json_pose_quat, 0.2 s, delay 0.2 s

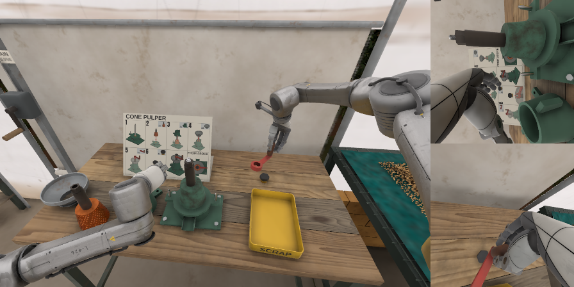R 758 -351 1041, -23 27 -93, 60 -71 -36, 19, tips 16 33 134, 25 68 135, 6 68 135, -11 63 132. L 633 155 1037, 55 53 -65, -70 71 -1, 104, tips 8 17 129, 25 -120 130, 7 -119 131, -11 -121 127. Base. Head -9 36. Camera 144 -15 1538, 80 -12 -58, -15 -99 0
{"right": {"position": [0.758, -0.351, 1.041], "rotation": [0.171, -0.923, -0.339, 0.061], "gripper": 0.019, "thumb": [0.016, 0.033, 0.134], "index": [0.025, 0.068, 0.135], "middle": [0.006, 0.068, 0.135], "ring": [-0.011, 0.063, 0.132]}, "left": {"position": [0.633, 0.155, 1.037], "rotation": [0.388, -0.345, 0.840, 0.155], "gripper": 0.104, "thumb": [0.008, 0.017, 0.129], "index": [0.025, -0.120, 0.130], "middle": [0.007, -0.119, 0.131], "ring": [-0.011, -0.121, 0.127]}, "base": [0.000, 0.000, 0.000], "head": [-0.152, 0.620]}

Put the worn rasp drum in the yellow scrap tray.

{"right": {"position": [0.758, -0.351, 1.042], "rotation": [0.172, -0.923, -0.339, 0.061], "gripper": 0.004, "thumb": [0.015, 0.049, 0.129], "index": [0.023, 0.057, 0.133], "middle": [0.007, 0.063, 0.133]}, "left": {"position": [0.627, 0.139, 1.098], "rotation": [0.377, -0.213, 0.896, 0.100], "gripper": 0.100, "thumb": [0.009, 0.012, 0.131], "index": [0.025, -0.103, 0.135], "middle": [0.007, -0.102, 0.135], "ring": [-0.011, -0.103, 0.132]}}
